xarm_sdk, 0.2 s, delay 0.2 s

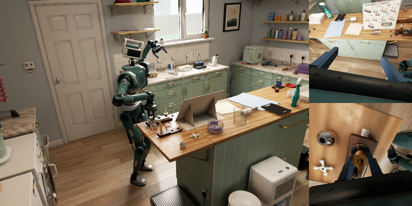R 287 -287 952, 0 1 -100, -96 29 0, 36. L 204 432 1378, 73 -37 -57, -63 -69 -36, 110. Base. Camera 899 -1941 1811, -30 87 -38, 95 30 -6
right.set_servo_cartesian([286.5, -287.4, 952.2, 179.7, 0.5, -107.0])
right.set_gripper_position(280)
left.set_servo_cartesian([204.3, 432.1, 1378.5, -147.9, -47.6, -67.5])
left.set_gripper_position(850)
base.move(0.0, 0.0, 0.0)

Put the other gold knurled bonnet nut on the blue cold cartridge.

right.set_servo_cartesian([286.1, -288.7, 951.1, 179.4, 0.1, -107.0])
right.set_gripper_position(398)
left.set_servo_cartesian([204.4, 431.5, 1378.6, -147.8, -47.6, -67.5])
